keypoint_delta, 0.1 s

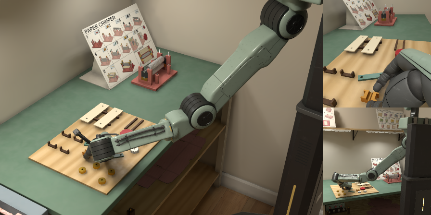R -236 1069 1301, -53 79 32, 51 -1 86, 10, tips 20 35 148, 21 77 150, 8 52 89, -13 49 80. Base. Camera 1099, 1 55 83, 100 -3 0

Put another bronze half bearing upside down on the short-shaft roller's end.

R500503500502499503497499495t500502500i500497500m500500500r500500500 B500500500
